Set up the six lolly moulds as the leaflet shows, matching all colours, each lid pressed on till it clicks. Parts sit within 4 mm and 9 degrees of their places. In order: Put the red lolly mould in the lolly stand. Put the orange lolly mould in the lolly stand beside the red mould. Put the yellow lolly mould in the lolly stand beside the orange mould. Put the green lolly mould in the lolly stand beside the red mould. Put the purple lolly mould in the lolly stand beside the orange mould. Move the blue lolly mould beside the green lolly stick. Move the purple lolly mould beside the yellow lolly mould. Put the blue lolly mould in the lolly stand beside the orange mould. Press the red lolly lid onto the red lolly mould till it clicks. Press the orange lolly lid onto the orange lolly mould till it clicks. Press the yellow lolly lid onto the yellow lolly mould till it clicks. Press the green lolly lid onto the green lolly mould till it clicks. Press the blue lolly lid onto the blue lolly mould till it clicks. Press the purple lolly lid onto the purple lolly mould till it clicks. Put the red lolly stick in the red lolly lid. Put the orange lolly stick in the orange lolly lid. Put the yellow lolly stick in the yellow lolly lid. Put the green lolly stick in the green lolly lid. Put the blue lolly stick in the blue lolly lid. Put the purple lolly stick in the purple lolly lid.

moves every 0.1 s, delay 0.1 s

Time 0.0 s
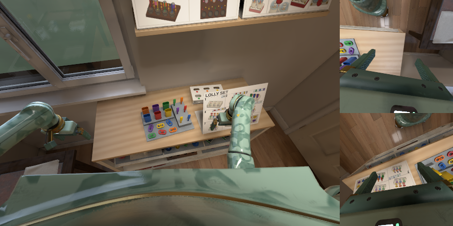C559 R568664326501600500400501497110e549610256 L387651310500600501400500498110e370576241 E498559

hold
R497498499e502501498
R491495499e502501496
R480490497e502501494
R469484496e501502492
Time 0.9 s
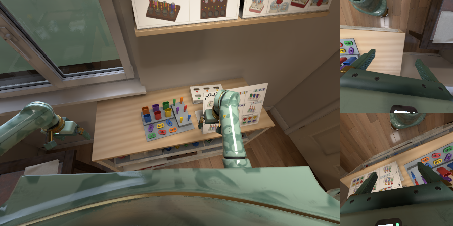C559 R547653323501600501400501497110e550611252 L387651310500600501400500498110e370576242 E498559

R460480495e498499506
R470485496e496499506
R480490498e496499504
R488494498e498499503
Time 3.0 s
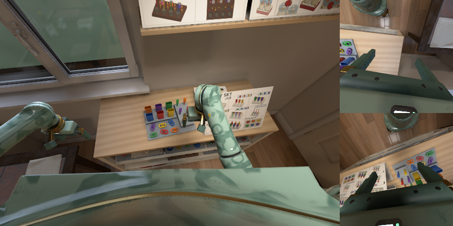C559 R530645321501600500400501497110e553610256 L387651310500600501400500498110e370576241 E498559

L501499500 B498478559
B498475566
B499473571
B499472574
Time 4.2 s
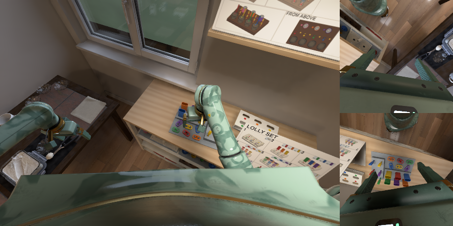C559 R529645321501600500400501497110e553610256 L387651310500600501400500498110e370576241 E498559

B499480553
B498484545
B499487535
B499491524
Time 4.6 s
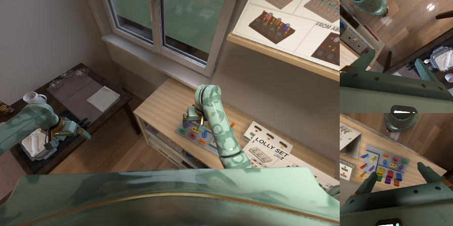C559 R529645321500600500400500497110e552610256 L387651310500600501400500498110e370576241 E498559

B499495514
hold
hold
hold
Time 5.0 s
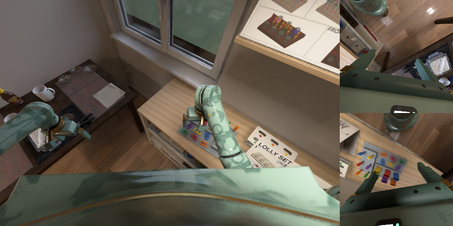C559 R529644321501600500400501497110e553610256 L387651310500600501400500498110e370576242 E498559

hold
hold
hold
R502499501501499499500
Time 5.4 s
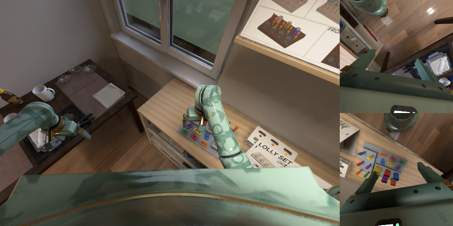C559 R530645321501600500400501497110e553610256 L387651310500600501400500498110e370576242 E498559

R506498504502498496500
R510497507504497492500
R515494510507496488500
R518491513509495485500
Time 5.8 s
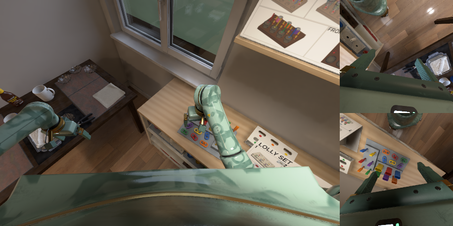C559 R532644323507600503400507494110e554610257 L387651310500600501400500498110e370576241 E498559

R522487517510494482500
R525482520512492478500
R528476522515491475500
R528468523517490472500e518496509
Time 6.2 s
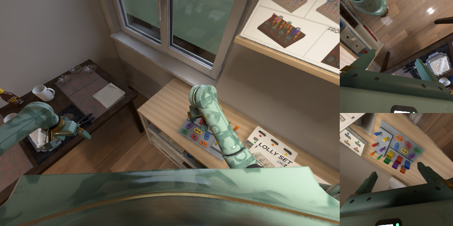C559 R541638330532593520407534488110e559609260 L387651310500600501400500498110e370576242 E498559

R526461523518489469500e521494512
R523453522519489467500e522493512
R519446519521488464500e523492512
R512439514523488462500e526491511
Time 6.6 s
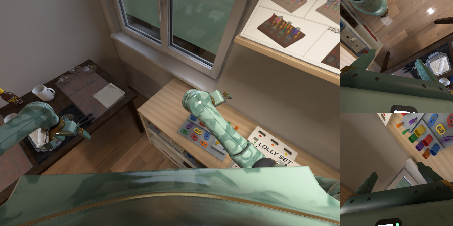C559 R552622340562561549435575489110e567607264 L387651310500600501400500498110e370576242 E498559

R504433507525488461500e527489511
R495430498526488459500e528487511
R484427490527488455500e527485513
R467417484529491447500e520483518
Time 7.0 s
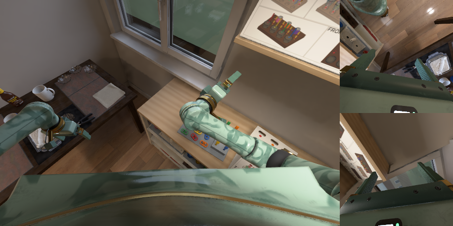C559 R554594343569499572487598514110e579602269 L387651310500600501400500498110e370576242 E498559

R443408475534498437500e510481526
R421414459540508431500e504479531
R408438440546517431500e502477531
R403473425554523435500e503474530
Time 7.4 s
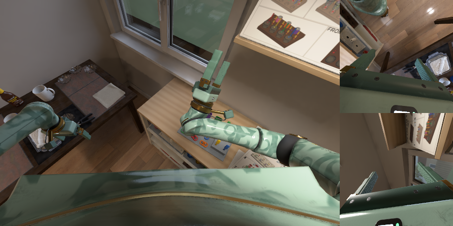C559 R531557332526419553563556554110e584594279 L387651310500600501400500498110e370576242 E498559

R408514420562527440500e504471530
R419555425571528447500e505468529
R438590441578526455500e504467527
R464612467582521464500e505465525
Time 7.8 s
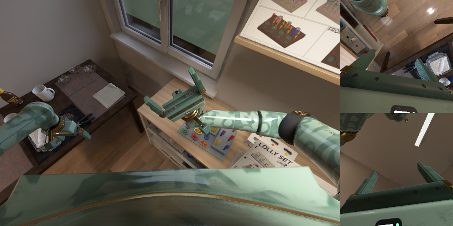C559 R491561300448418477581444518110e585583291 L387651310500600501400500498110e370576242 E498559

R488614488585512474500e503463525
R507584493578496488500e499462524
R516546484568479500500
R520523478559468506500
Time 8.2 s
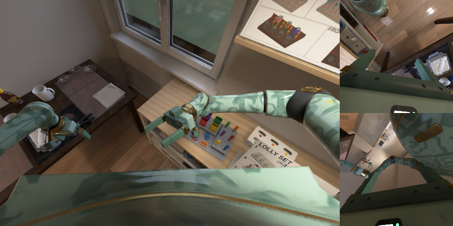C559 R484604290422501437555452431110e586569300 L387651310500600501400500498110e370576241 E498559

R523516483552463507500
R526516493548462507500e487461517
R528515504545461507500e489463513
R526512512540462507500e487464511
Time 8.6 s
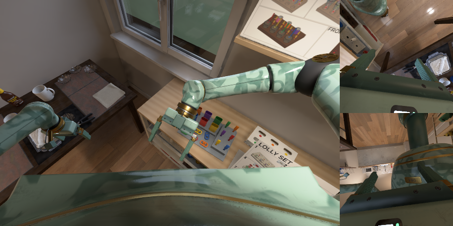C559 R494613283455553428588512454110e582553309 L387651310500600501400500498110e370576242 E498559

R524508519536463505500e487464509
R521505523533465504500e490467506
R518501525530467503500e490469504
R515498526527470501500e490470503
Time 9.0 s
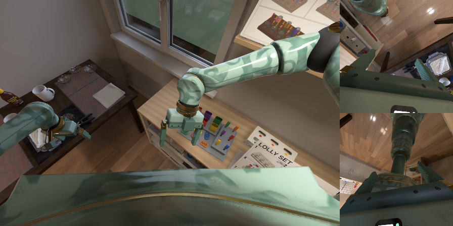C559 R505617291483586451594529519110e578538312 L387651310500600501400500498110e370576241 E498559

R511495524523473500500e491475501
R508493522520475500500e494478500
R507493520517478499500e495481500
R505492518514483499500
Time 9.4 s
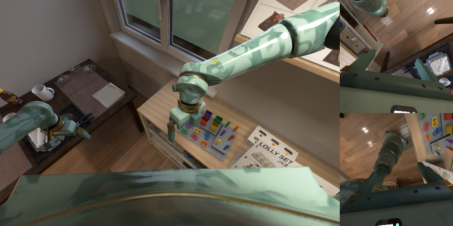C559 R510615301496598481576515563110e575526313 L388650310500600501400501497110e370575241 E498559

R504495513511486499500
R502495510508490500500
R501496506505494500500
hold
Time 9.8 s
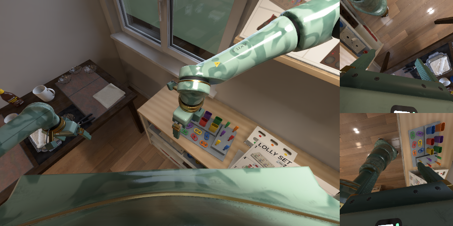C559 R512614308499600498560502580110e574522313 L387651310500600501400500497110e370576242 E498559

hold
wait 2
R500500500
R500502500e501505500 L500502500e498502501
R500505500e502511500 L500506500e497503502
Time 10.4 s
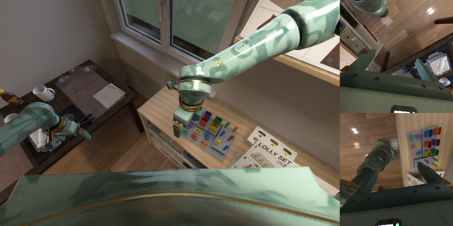C559 R512614308500600500558500581110e573521313 L387651310500600501400500498110e370576241 E498559

R500510499e503515500 L500510500e496506502
R500514500e502518500 L500513500e497509502
R500518500e502522501 L501517499e497513502
R500521500e502525501 L501521499e498516502
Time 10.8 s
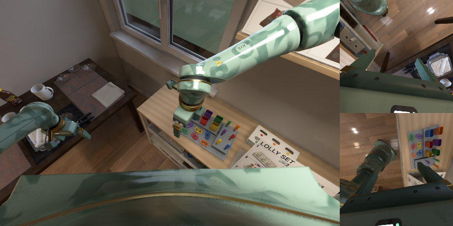C559 R512613308500600500558500581110e574522312 L387651310500600501400500498110e369574242 E498559

R501524500e501528501 L500525500e499520502
R501526500e501529501 L500527500e500521502
R500523500e501526501 L500523500e499519501
R500521499e500523501 L500520499e498518501
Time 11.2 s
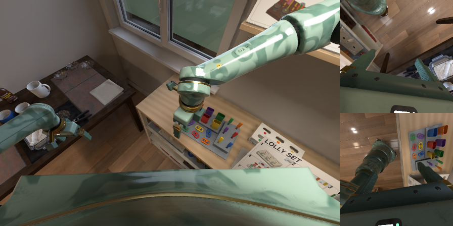C559 R512615308500600500558500581110e575525313 L387653309500600501400500497110e369573243 E498559

R500520499e501523501 L500519499e498518501
R500520499e501524501 L500520500e499519501
R500519500e501523501 L500519500e499518502
R500521500e500523502 L500520500e499518502
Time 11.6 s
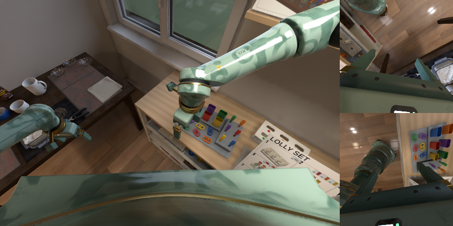C559 R512615307500600500558500581110e576526313 L387653309500600501400500498110e368572243 E498559

R500520500e500522502 L500520500e499518502
R500519499e500521502 L500519499e498518502
R501520499e501523502 L500520499e498519502
R501522500e501525502 L501522500e499520502
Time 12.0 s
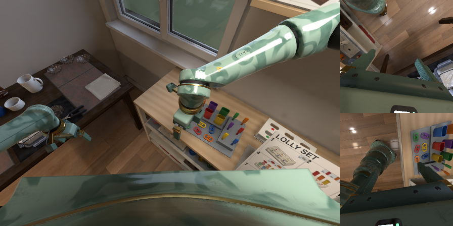C559 R512615307500600500558500581110e576527312 L387652308500600501400500498110e368571243 E498559

R500521500e501524502 L501521500e499519502
R500521500e500524502 L500521500e499518502
R500519499e500521502 L500518499e498516502
R500519500e500522503 L500519499e498517502
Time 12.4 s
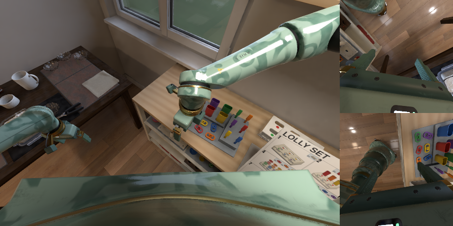C559 R512615305500600500558500581110e576528312 L387653307500600501400500497110e367570242 E498559

R500520500e501524503 L500521500e499519502
R500520500e501523503 L500520500e499518502
R500520500e500522503 L500519500e498517502
R500520500e501523503 L500520500e498518502
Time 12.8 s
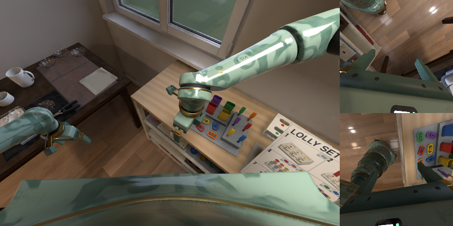C559 R512615304500600500558500581110e577529312 L388653305500600501400500497110e366569241 E498559

R501520499e501524503 L500520500e498518503
R501520499e501523504 L500519500e498517503
R500521500e500524504 L500520500e498517503
R500520500e500525504 L500521499e498517503
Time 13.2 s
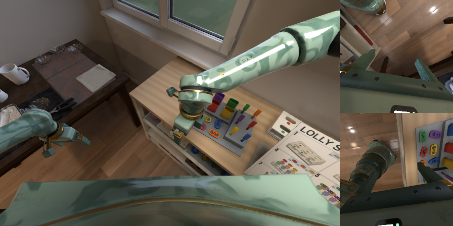C559 R512615302500600500558500581110e577530311 L388652303500600501400500497110e365567240 E498559

R500520500e501525504 L500520499e498517503
R500519499e501524504 L500519500e497516503
R500516499e501522505 L501516500e496514504
R500512500e501518504 L500511500e496509503
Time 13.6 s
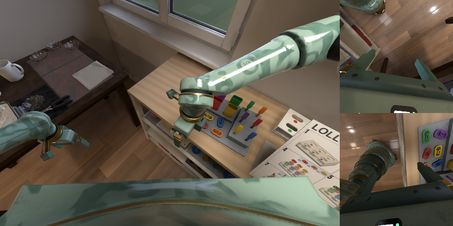C559 R512614299500600500558500581110e578531310 L388652301500600501400500497110e365565239 E498559

R500508500e501513502 L500507500e498505502
Re501506501 L500503500e500502501
L500501499
hold
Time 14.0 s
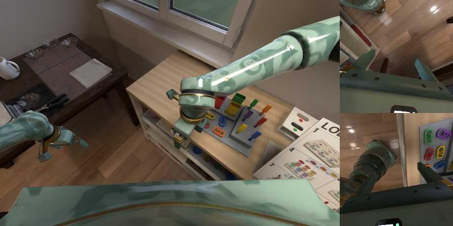C559 R512613298500600500558500581110e578532310 L388650299500600501400500497110e363563238 E498559

hold
hold
E487496
E461488
E426478
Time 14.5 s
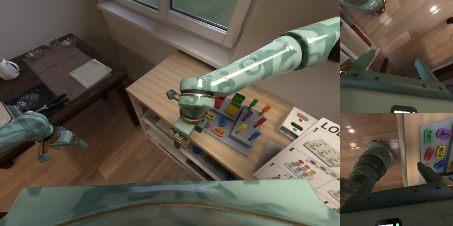C558 R511613298500600500557500582110e578532311 L387650298500600501400500497110e363563237 E498558

E395468
E373462
E366459
E374462
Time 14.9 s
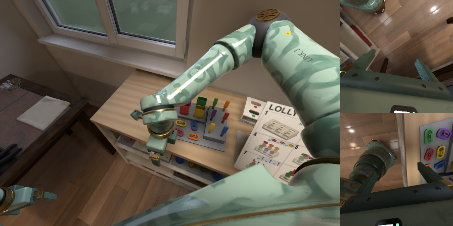C552 R486615297500600500523500597110e543534334 L371652250500600501409500459110e372565185 E476552

E398469
E434480
hold
hold
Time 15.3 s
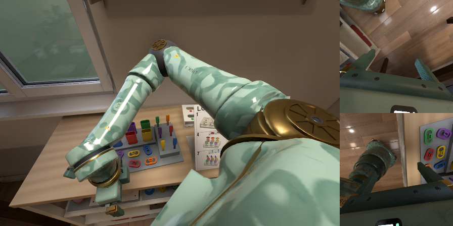C543 R457618283500600500475500597110e490537342 L376655189500600501438500422110e407568131 E448544

hold
hold
hold
hold
R500500506
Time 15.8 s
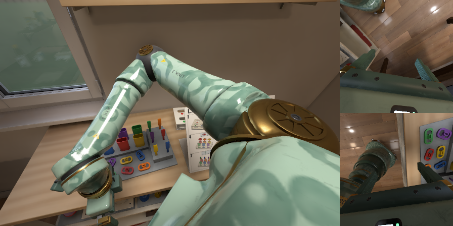C543 R455618281500600500471500596110e485537341 L378656183500600501441500419110e412568127 E446543

R498499514
R495499528
R492498539500500500460
R490498547501500500460
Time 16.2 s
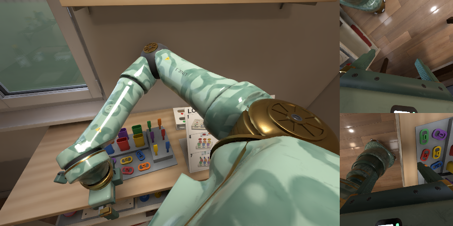C543 R453618288500600500471500596110e490536344 L378656183500600501441500419110e412568127 E446543

R490498551501500500460
R490498553500500500462
R489498554
R489500554
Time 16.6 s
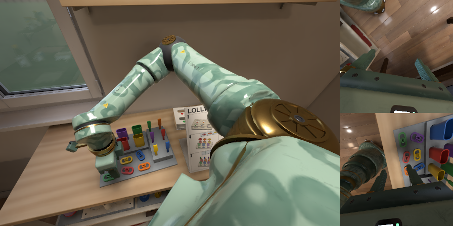C543 R449617309500600500471500596042e501533350 L378656183500600501441500419110e412568127 E446543

R489501553
R490502551501500500500
R490504547
R492507537
